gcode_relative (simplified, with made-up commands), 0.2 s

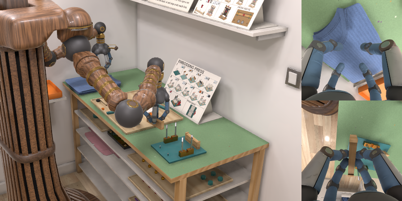R 401 -417 166, 1 0 -100, 75 -66 1, 18, tips 0 -20 177, 19 5 176, 4 18 177, -17 -5 176. L 665 507 137, 0 0 -100, 0 -100 0, 70, tips 0 45 179, 45 0 179, 0 -45 179, -45 0 179. Base. Camera -706 -1750 1030, 58 71 -40, 78 -62 1

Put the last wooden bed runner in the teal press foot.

T1 G91 G1 X-7.9 Y-43.1 Z2.0 A0.6 B0.0 C-9.5 S3.4
T1 M100 (index) 1.0 0.8 0.1
T1 M100 (middle) -1.2 0.0 0.0
T2 G91 G1 X0.0 Y0.0 Z0.0 A0.0 B0.0 C0.0 S70.1
